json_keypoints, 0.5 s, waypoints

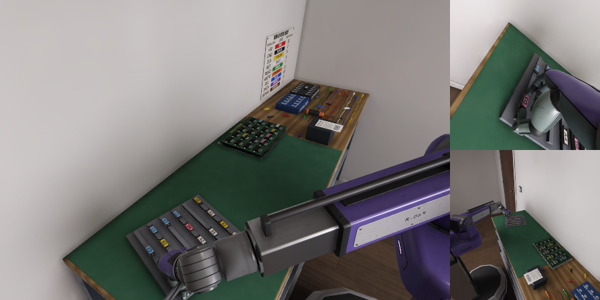R 630 319 13, -2 -4 -100, 89 -45 0, 14, tips 17 25 104, 17 72 105, 7 36 87, -9 32 78, -19 32 70. Base. Camera 393 607 654, 30 -78 -55, -93 -37 2
{"arm": {"points": [632.4, 324.3, 133.3, 614.7, 326.7, 13.4, 644.8, 311.4, 13.4], "thumb": [17.2, 25.0, 103.9], "index": [17.0, 71.7, 105.0], "middle": [6.7, 35.9, 86.9], "ring": [-8.5, 31.5, 78.4], "little": [-18.5, 32.0, 70.2]}, "base": [0.0, 0.0, 0.000]}

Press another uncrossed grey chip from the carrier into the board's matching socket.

{"arm": {"points": [632.5, 324.4, 133.1, 620.9, 323.7, 13.3, 638.7, 314.7, 13.3], "thumb": [17.3, 32.2, 101.6], "index": [18.2, 63.0, 101.6], "middle": [6.7, 33.3, 81.3], "ring": [-8.5, 30.2, 72.7], "little": [-16.7, 30.9, 65.1]}, "base": [0.2, 0.0, 0.000]}
